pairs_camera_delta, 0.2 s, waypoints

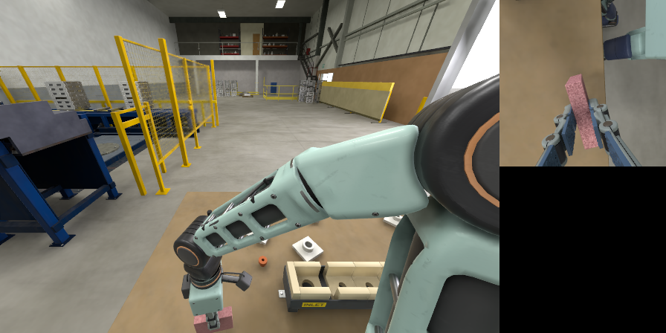R -92 384 431, 0 89 46, 18 45 -88, 21. Base. Camera 651, 0 -89 -46

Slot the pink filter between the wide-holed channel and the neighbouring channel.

position x=+9 y=-23 z=-6 rotation rx=+0.0 ry=-4.0 rz=-2.1 grip=-9 | base forward=+0 left=+0 turn_left=+0.0
